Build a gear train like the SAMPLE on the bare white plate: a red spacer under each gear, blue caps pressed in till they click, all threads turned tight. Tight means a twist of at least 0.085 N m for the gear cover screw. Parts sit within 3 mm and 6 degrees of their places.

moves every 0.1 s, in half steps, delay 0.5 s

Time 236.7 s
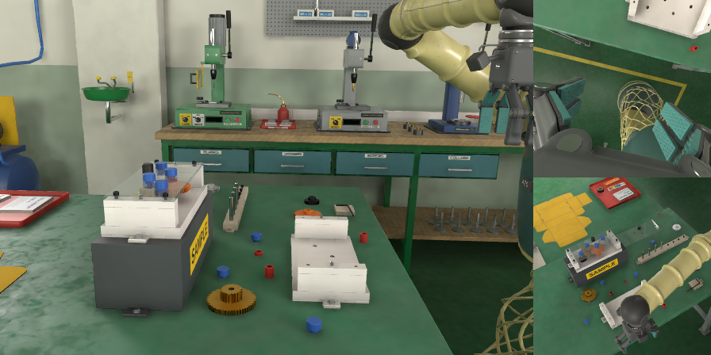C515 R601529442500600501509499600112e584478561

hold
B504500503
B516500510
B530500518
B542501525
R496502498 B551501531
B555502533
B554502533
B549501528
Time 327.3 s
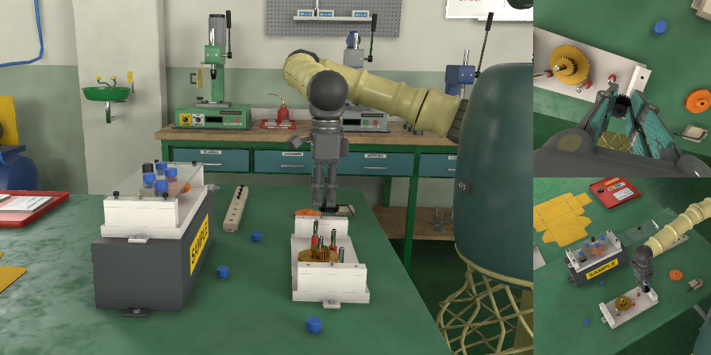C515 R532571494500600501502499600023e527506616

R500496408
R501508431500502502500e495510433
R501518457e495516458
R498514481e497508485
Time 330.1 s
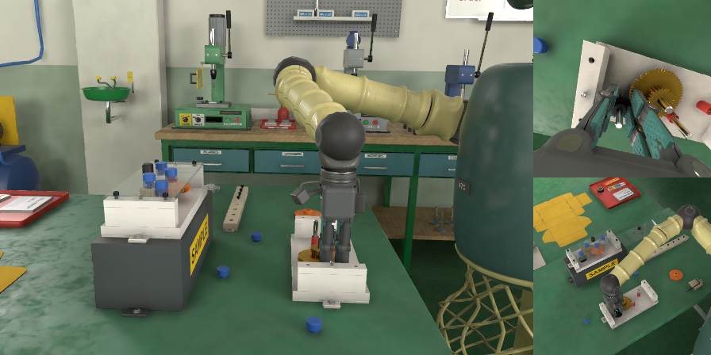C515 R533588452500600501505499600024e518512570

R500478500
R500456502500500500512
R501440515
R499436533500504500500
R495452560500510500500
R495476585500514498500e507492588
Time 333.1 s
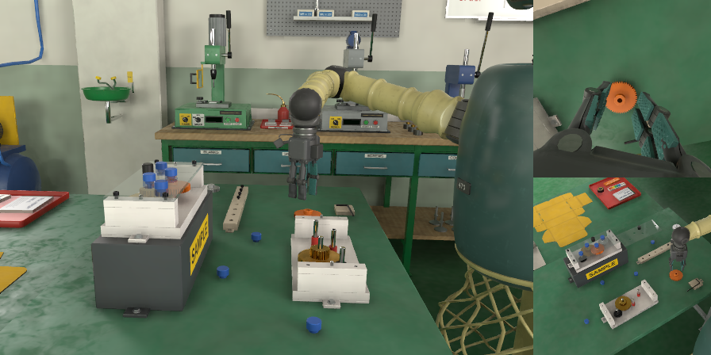C515 R526586555500600500555500583046e560519670

R505538495
R502534498
R500520500
R500506498
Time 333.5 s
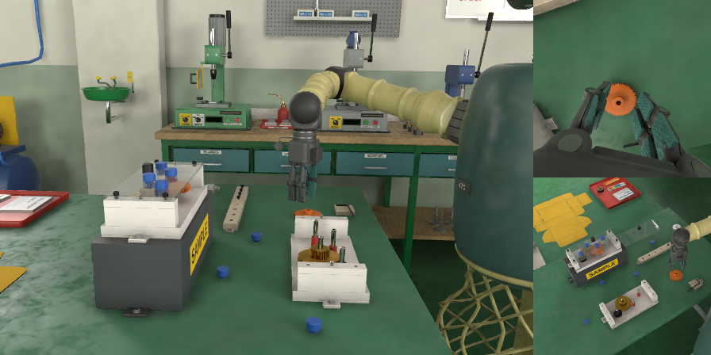C515 R526587555500600500555500583046e560519670

hold
R500500498500500500474
hold
hold
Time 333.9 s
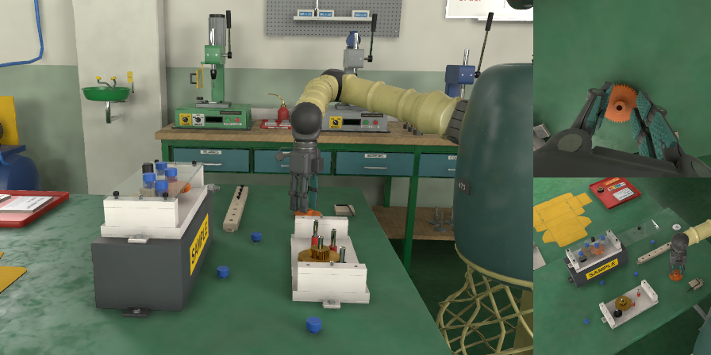C515 R526594554500600500555500583040e558521669

hold
hold
hold
hold
hold
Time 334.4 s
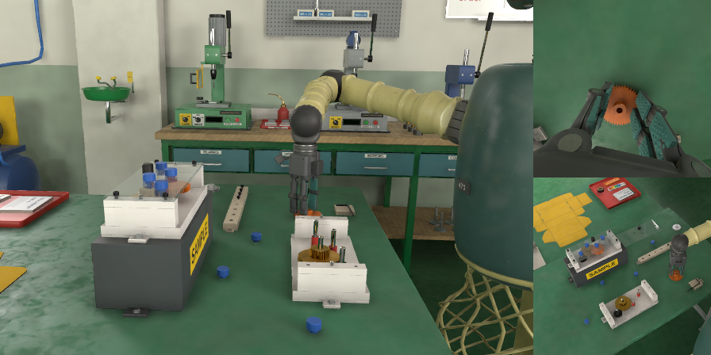C515 R526595554500600500555500583040e558522669

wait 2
R500476500
R500452498
R501432488e499474494
R502424472e486468478
R505436444e465462455
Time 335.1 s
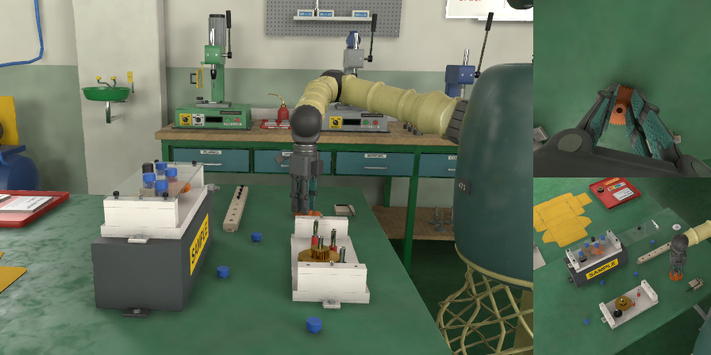C515 R526595554500600500555500583023e558522669

R506454417e446462432
R508474401500498500500e436466418
R507484395e436468410
R510488394498498500500e438476404
